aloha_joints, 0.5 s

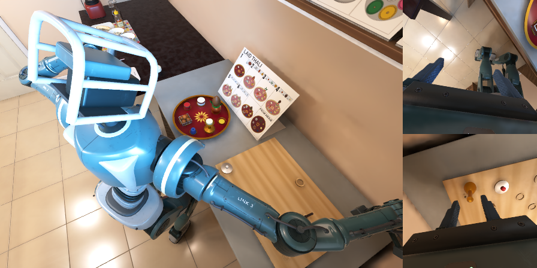R joints 81 95 -85 50 94 -87 76, 238 -767 115, 1 1 -100, -85 53 -1, 48. L joints 109 91 -79 140 -67 109 -128, 247 329 238, 0 0 -100, 0 -100 0, 110. Torso joints 337. Base. Camera -119 -392 848, 48 31 -82, 52 -85 -1
[1.905, 1.593, -1.382, 2.436, -1.163, 1.906, -2.228, 1.00, 1.415, 1.666, -1.487, 0.868, 1.640, -1.523, 1.327, 0.44, 0.337, 0.000, 0.000, 0.000]

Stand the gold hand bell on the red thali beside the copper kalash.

[1.905, 1.594, -1.382, 2.436, -1.163, 1.906, -2.228, 1.00, 1.359, 1.654, -1.575, 0.853, 1.740, -1.418, 1.312, 0.35, 0.337, 0.000, 0.000, 0.000]
